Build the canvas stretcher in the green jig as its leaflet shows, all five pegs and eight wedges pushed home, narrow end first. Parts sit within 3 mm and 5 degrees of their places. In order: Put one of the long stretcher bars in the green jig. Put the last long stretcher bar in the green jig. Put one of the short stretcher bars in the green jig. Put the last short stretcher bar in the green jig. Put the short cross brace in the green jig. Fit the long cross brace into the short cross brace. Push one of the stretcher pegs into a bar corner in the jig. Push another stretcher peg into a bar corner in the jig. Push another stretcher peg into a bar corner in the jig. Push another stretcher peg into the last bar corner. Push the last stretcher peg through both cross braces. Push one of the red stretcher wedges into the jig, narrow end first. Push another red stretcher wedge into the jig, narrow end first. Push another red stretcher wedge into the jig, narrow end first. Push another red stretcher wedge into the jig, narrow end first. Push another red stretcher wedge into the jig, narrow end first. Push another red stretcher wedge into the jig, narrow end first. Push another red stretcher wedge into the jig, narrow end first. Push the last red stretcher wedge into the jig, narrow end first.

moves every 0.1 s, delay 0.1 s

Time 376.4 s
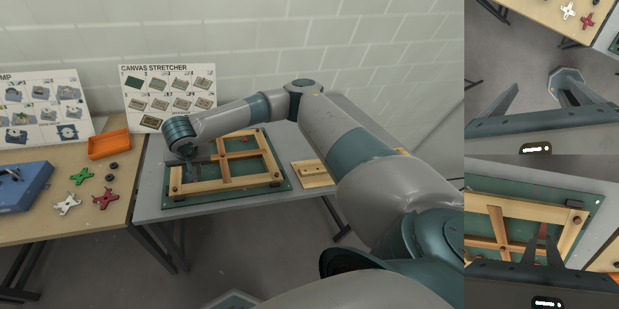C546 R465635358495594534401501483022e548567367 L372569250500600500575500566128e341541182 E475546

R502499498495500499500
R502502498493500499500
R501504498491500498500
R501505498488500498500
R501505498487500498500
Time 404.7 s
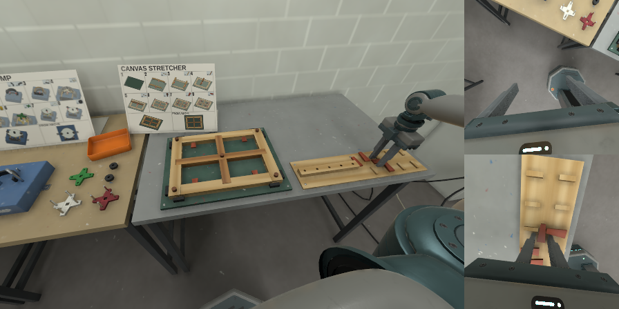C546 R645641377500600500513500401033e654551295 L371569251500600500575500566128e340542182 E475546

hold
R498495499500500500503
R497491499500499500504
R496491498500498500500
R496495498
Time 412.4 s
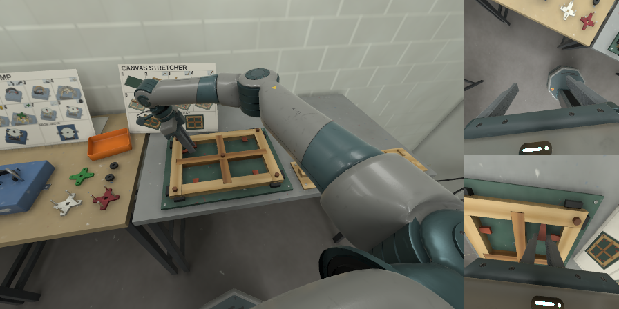C546 R459635388534594505486499599022e518558361 L372569250500600500575500566128e341541182 E475546

R500502499499501507500
R500503499498500510500
R500504499498500512500
R500505499498501514500
R499506499498501514500
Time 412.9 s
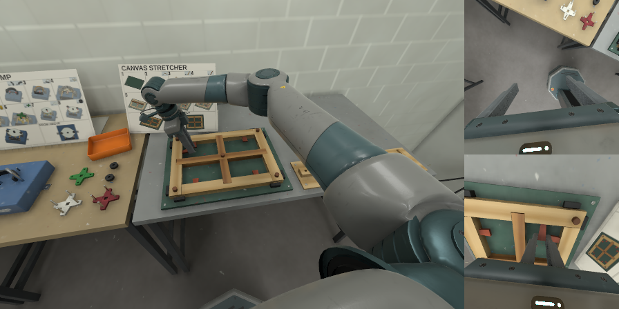C546 R459636388523597504487499599022e525559364 L372569250500600500575500566128e341541182 E475546

R498506498498501514500e527508505
Re516503503
R499501499499500505500
hold
hold
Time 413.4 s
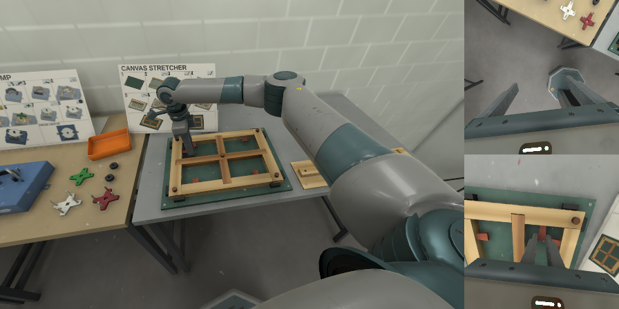C546 R457638388507600502488499599022e535561366 L372569250500600500575500566128e341541181 E475546

hold
hold
hold
R499501499500501504500
R496502499499501507500
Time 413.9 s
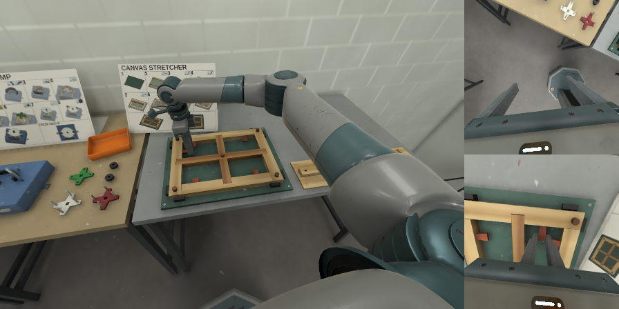C546 R457638388507600501488500599022e535561366 L372569250500600500575500566128e341541182 E475546

R494502498499501507500
R494501499
R494500499
R494500499500498501500
R495500499500497500500
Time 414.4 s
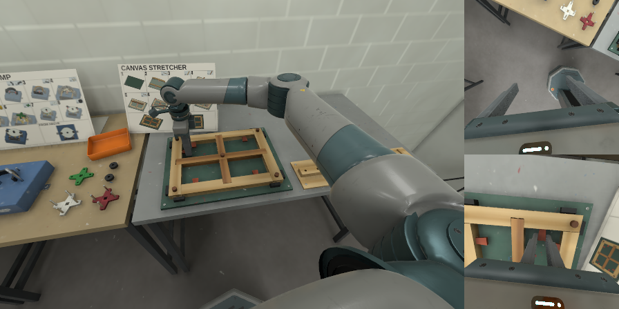C546 R455639387500600500489500599022e537563366 L372569250500600500575500566128e341541182 E475546

R497499499500496500500
R498499499
R500499499500498500500
R500499499
hold
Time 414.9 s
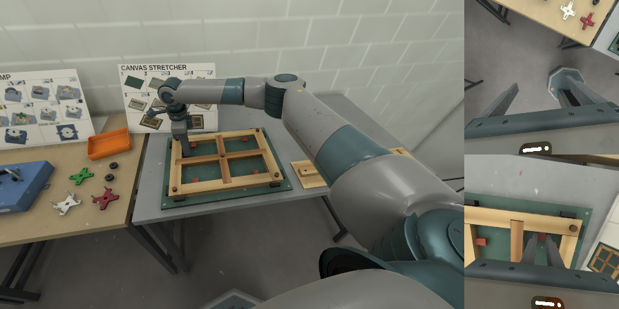C546 R453639388500600500485500599022e535563365 L372569250500600500575500566128e341541182 E475546

R500499499
hold
R500499499500500501510
R500499499500500501508
hold
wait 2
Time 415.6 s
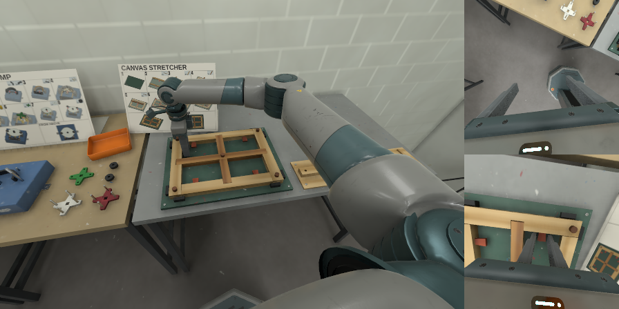C546 R453639387500600500485500599030e535563365 L372569250500600500575500566128e341541182 E475546

hold
R501484499
R503470499
R514466498500503500500
R529475496500506500500
R548487495499511500500
